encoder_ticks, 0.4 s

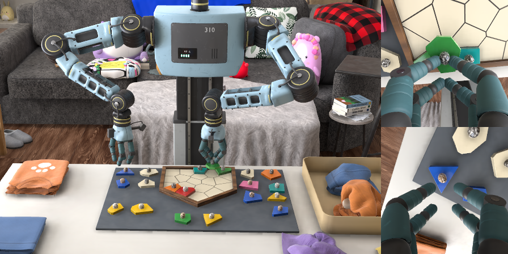R joints 46 81 -100 138 39 -66 39, 235 -275 872, 3 -6 -100, 84 54 0, 24, tips 19 -20 131, 19 21 131, -19 19 131, -19 -19 131. L joints 65 27 -112 125 -125 78 9, 221 54 879, -7 2 -100, -12 -99 -1, 8, tips 19 12 130, 19 -12 131, -19 -5 128, -19 6 128. Torso joints 811. Base. Camera 2037 26 1755, -92 -3 -39, -3 100 0
2573,2968,916,3623,2487,1297,2489,24,19,-20,131,19,21,131,-19,19,131,-19,-19,131,2783,2359,772,3471,628,2933,2148,8,19,12,130,19,-12,131,-19,-5,128,-19,6,128,811,0,0,2048

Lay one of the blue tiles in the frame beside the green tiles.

2561,2968,908,3610,2469,1311,2492,24,19,-20,131,19,20,131,-19,19,130,-19,-19,130,2774,2342,754,3460,611,2927,2126,0,19,3,126,19,4,124,-19,3,124,-19,-2,124,811,0,0,2048
